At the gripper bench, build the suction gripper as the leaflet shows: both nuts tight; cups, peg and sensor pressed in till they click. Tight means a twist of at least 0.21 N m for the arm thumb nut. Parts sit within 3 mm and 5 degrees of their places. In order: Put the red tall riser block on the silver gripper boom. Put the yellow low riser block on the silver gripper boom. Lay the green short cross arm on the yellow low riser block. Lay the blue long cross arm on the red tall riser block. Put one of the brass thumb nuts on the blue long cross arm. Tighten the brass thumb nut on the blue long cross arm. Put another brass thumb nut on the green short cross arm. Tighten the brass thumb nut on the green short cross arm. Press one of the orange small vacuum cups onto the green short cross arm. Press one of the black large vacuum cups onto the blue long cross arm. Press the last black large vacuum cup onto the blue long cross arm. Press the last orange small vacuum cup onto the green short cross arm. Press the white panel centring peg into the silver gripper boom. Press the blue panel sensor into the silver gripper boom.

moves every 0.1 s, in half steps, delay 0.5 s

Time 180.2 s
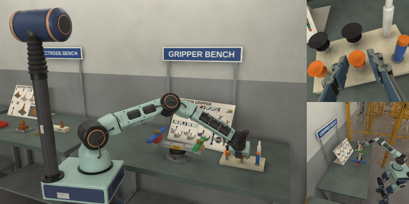C515 R616669589531565570591500459042e517582549

hold
hold
hold
R500486500
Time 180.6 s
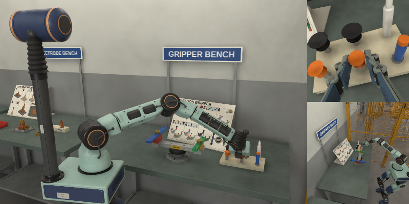C515 R616669589531565570591500459030e517582549

R498468501
R494448502e486468512
R490432506e478456515
R478420515e470440516
R467414524e459430521
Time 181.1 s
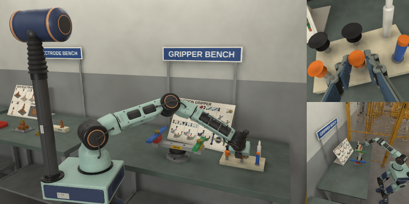C515 R616669589531565570591500459029e517582549

R455420533e452430526
R447430539e447434528
R440442544e442438528
R433456549e441446526
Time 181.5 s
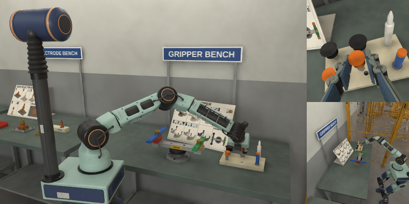C515 R615656590531565570591500459029e514575551

R426472556e437450526
R421486560e437456526
R415496562e437462526
R415502562499498503500
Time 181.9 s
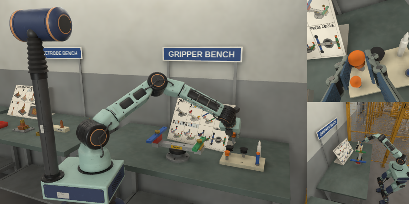C515 R605639597532564569591500459029e503559557

R424504557
R438504544
R456504531
R473502519
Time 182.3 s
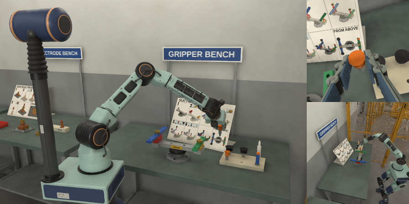C515 R588633610532564570591499459029e489548563

R490508508
R497512503
R500514500
R499512498
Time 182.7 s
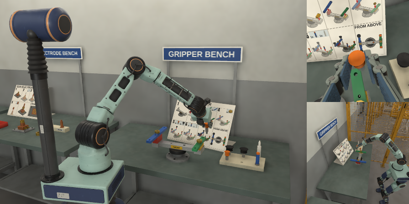C515 R575634620531565570591500459029e478541566

R500506500
R500502500
R500500500
hold
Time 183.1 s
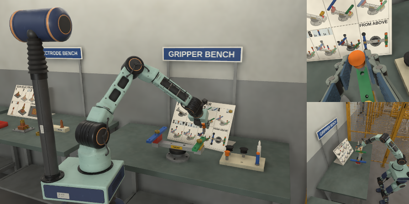C515 R571636623531565570591500459029e476541567

R500500500
R498504501
R496510500502500499500
R494512500
R494512500502500499500
R496514500
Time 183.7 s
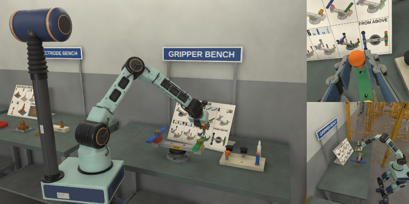C515 R571637623531565570591500459029e477541567

R499514498
R502516499
R500516500e502512510
hold
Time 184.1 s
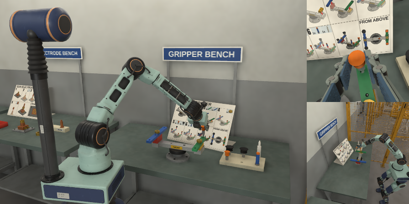C515 R570639623531564571591500459029e477542568

R500502500
hold
hold
R500504500
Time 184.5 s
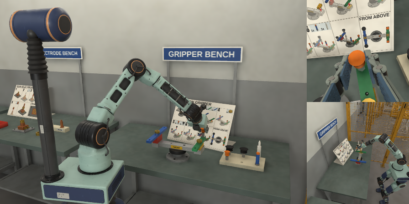C515 R570642623531563571591500460029e478543569

R500510500
R500516500
R499522498
R499528498
R499532498
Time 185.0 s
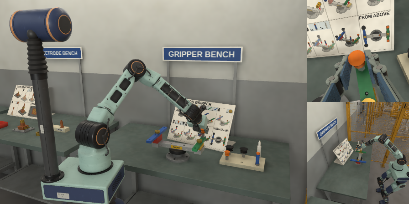C515 R570644623531563571591500459029e478544570

hold
hold
R499522498
R499512498
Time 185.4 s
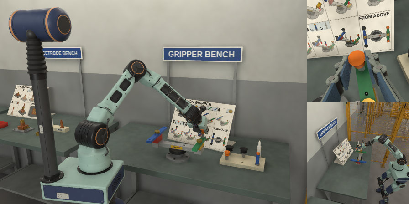C515 R570644623532562572591500460029e479545570

R499502498
R499494498
R499492498
hold
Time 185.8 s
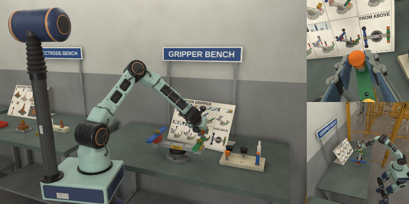C515 R570644623532561572591500460029e479546570

hold
R499492498500500500519
hold
hold
